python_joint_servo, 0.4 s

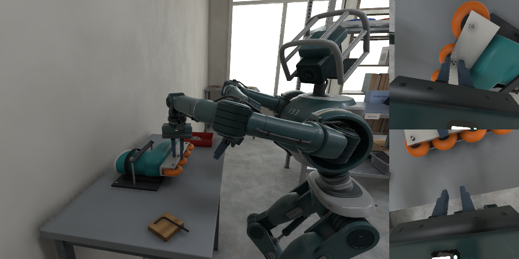R joints 107 -3 -91 105 -103 94 107, 380 98 108, 50 -1 -86, 0 -100 1, 26. L joints 107 22 -102 76 -74 88 153, 535 99 97, 1 -1 -100, 98 19 1, 17. Torso joints 300. Base. Camera 330 831 438, 18 -94 -30, -98 -18 -1
right.servo_j([1.861, -0.056, -1.583, 1.830, -1.797, 1.638, 1.876])
right.gripper.move(0.026)
left.servo_j([1.866, 0.380, -1.782, 1.322, -1.285, 1.531, 2.672])
left.gripper.move(0.017)
torso.move(0.300)
base.move(0.000, 0.000, 0.000)

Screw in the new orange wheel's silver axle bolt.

left.servo_j([1.865, 0.378, -1.783, 1.320, -1.284, 1.532, 2.685])
left.gripper.move(0.000)
